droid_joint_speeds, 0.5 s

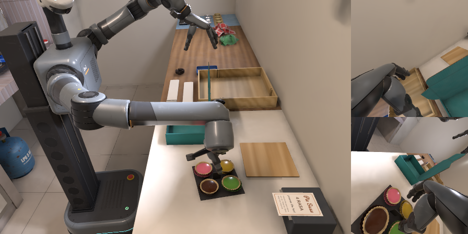R joints 74 78 -78 62 140 -80 -105, 598 -439 87, 20 1 -98, -8 100 0, 60, tips 17 8 124, 27 84 125, 6 85 124, -13 40 67. L joints 107 43 -68 74 -101 87 -127, 606 -24 336, 0 0 -100, -100 0 0, 96, tips 17 13 122, 29 -106 123, 6 -107 125, -18 -107 121. Torso joints 558. Base. Camera 478 -1052 712, 0 82 -57, 100 -5 -8

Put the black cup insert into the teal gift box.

[-0.05, -0.04, 0.01, -0.03, -0.01, 0.03, -0.03, 0.72, 0.000, 0.034, 0.000, -0.003, -0.026, 0.000, 0.000, -0.026, 0.000, 0.000, 0.000, 0.000, 0.00, 0.00, 0.00, 0.00, 0.00, 0.00, 0.00, 0.00, 0.000, 0.000, 0.000, 0.000, 0.000, 0.000, 0.000, 0.000, 0.000, 0.000, 0.000, 0.000, 0.000, 0.000, 0.000, 0.000]
